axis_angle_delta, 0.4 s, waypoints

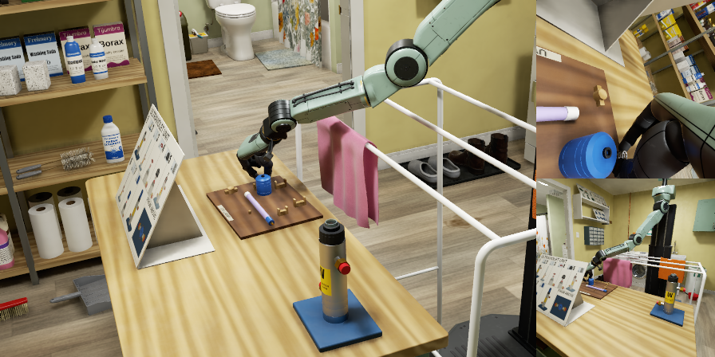R 619 -434 33, -28 -25 -93, 67 -75 0, 2, tips 20 40 148, 22 70 150, 8 52 86, -13 49 76. Camera 1108 1253 830, -26 -87 -42, -94 32 -8

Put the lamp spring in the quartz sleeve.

position: 0.2 2.4 4.6; rotation: 0.93 0.35 0.13 0.4; gripper: 0.0; thumb: 0.1 0.5 -0.1; index: 0.1 -0.5 -0.1; middle: 0.0 0.0 -0.7; ring: 0.0 0.1 -0.5
